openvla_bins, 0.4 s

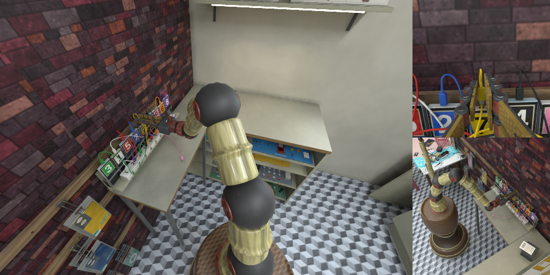R -340 -98 842, -95 -23 21, 31 -68 66, 11. Base. Camera 766, 0 -70 -72

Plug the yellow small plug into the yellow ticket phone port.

127 129 127 128 128 128 0 128 128 128
